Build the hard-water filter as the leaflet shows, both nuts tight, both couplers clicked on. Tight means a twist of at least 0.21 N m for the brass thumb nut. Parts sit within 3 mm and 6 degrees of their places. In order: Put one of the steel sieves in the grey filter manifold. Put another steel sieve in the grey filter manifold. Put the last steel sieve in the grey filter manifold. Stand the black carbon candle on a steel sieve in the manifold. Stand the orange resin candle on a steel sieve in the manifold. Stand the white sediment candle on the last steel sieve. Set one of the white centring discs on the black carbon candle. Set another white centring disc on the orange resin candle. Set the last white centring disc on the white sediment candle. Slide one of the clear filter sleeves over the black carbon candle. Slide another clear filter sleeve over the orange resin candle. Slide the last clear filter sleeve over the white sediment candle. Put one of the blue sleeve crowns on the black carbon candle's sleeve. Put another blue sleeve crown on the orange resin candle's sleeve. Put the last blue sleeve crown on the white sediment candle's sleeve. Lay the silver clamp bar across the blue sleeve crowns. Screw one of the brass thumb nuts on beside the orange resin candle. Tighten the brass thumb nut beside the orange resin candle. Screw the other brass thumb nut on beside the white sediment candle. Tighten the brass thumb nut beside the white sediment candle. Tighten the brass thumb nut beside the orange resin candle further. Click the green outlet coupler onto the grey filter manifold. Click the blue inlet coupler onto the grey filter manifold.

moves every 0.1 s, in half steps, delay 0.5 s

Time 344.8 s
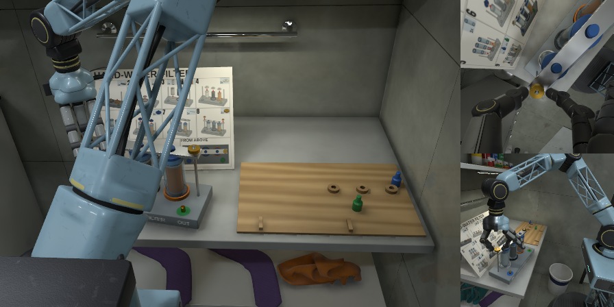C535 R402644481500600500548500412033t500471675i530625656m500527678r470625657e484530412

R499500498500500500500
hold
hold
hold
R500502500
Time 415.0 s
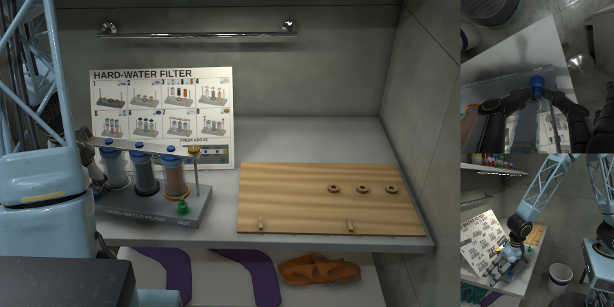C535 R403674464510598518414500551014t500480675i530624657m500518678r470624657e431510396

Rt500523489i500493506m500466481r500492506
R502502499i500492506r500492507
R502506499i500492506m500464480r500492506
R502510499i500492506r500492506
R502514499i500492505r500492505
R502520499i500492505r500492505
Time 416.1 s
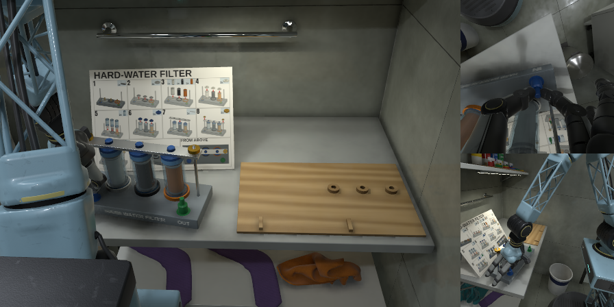C535 R403674464510598518414499551005t500485674i530611667m500514678r470610669e430511397

hold
R502522499499500498500
R503522497500500503500
R503522497501500504500
R505524496501500504500
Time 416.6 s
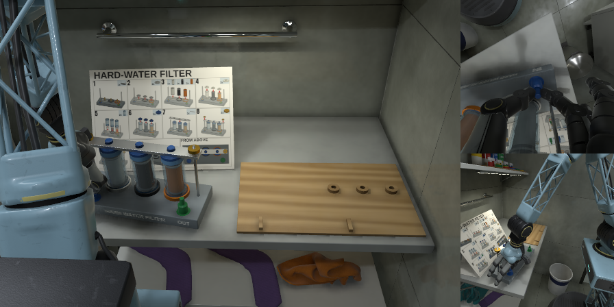C535 R403675464509598519414499551005t500486673i530599674m500514677r470600674e431511397

R505524496500500503500
R503524497500500503500
R503524497500500503500
hold
hold
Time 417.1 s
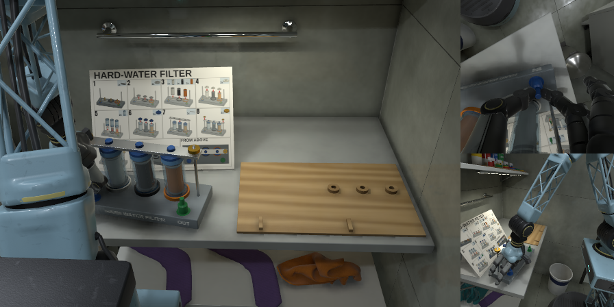C535 R403675464507598520414496551005t500486673i530596676m500514677r470595676e432510397

hold
R502518499
R502512499
R502506499
R502500499
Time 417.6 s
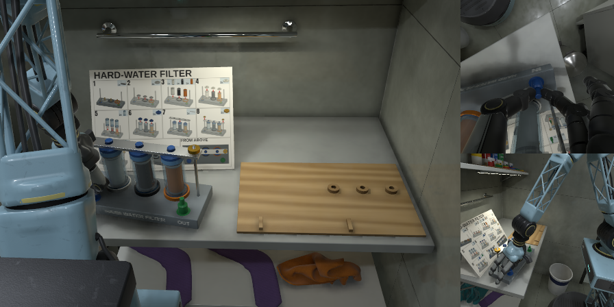C535 R403675464503597522414491551005t500486673i530596676m500515677r470595676e433510396

R502496499
R502492499
R499492498
R499492498
hold
hold
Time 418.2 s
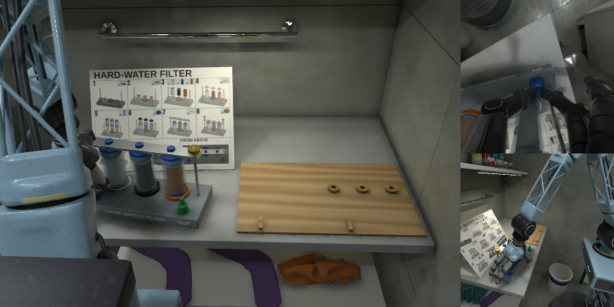C535 R404675463503598521414492551005t500486674i530596676m500515678r470595676e433510395

R502496499t500510496m500481492
R502498499t500501500m500501500
Rt500499500
hold
Rt500499499m500500499
R500496500t500499499m500500499
R500480500t500495500i500502499m500505500r500502499
R500458497t500488501i500515492m500509500r500515492
R504428486t500486501i500520489m500511500r500522487
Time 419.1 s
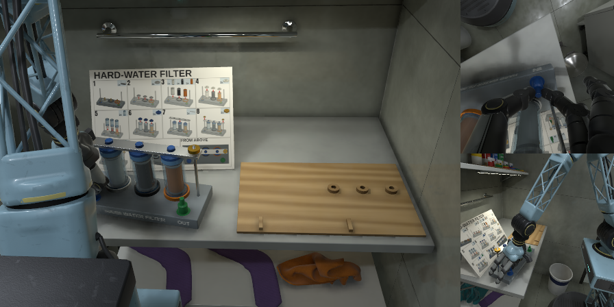C535 R404674463504598521414492551009t500485675i530596676m500517679r470595676e433509395

R507408474t500486501i500519488m500511500r500522486
R513396459t500487501i500513490m500511500r500514490
R514396450t500492501i500506495r500509493
R514396447t500495500i500508493m500504500
R514398447499500498500r500503497
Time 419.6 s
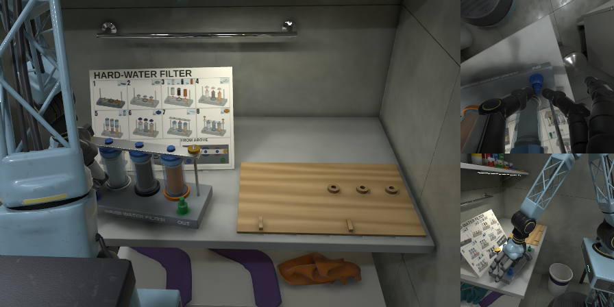C535 R404670463504598521414493551018t500480675i530600674m500521678r470599675e435507392

R514402450i500505496r500503497
R513412456i500505496
R510434468r500504496
R506458479
R502482490r500505496
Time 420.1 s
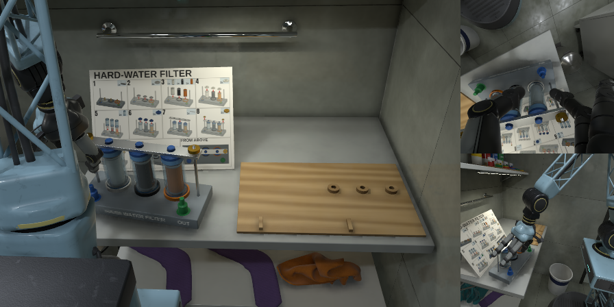C535 R406644453504597522414492551048t500464676i530619662m500535678r470622660e441496364

R502494496i500502498
Rr500503497
R501498502
hold
R500500500
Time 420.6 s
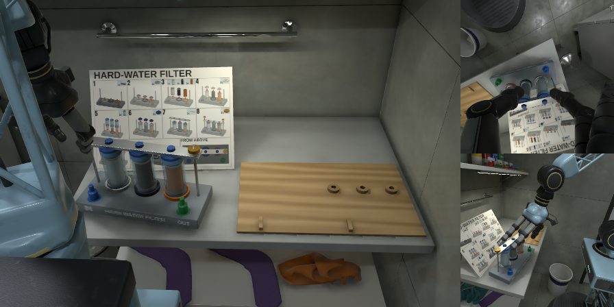C535 R409625443504597522414493550049t500463676i530623658m500535678r470621660e440492338

hold
hold
hold
hold
hold
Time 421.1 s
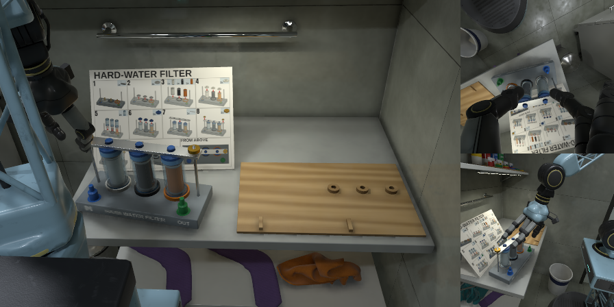C535 R409624443505598521414493551049t500463676i530623659m500535678r470625656e440492337

hold
hold
hold
hold
hold
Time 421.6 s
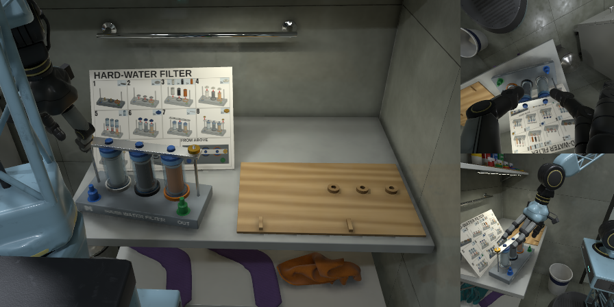C535 R409624443505598521414493551049t500463676i530623659m500535678r470625656e440492338

hold
hold
hold
hold
hold
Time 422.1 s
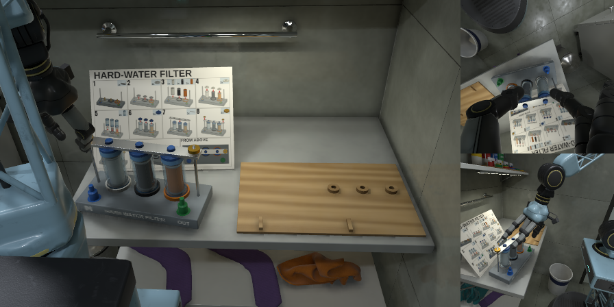C535 R409624443505598521414493551049t500463676i530623659m500535678r470625656e440492338

done
